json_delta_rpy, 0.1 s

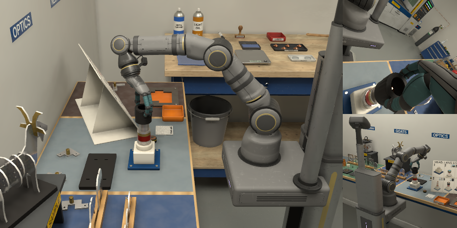R 466 -4 1055, 0 -1 -100, -54 84 -1, 51, tips 12 8 104, 18 72 105, 4 71 105. Base. Camera 398 1151 1648, -2 -88 -47, -100 2 1

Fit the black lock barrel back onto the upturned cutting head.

{"arm": {"position": {"x": 0.1, "y": 0.5, "z": -10.4}, "rotation": {"roll": 0.2, "pitch": 0.1, "yaw": 4.9}, "grip": 0.45}}
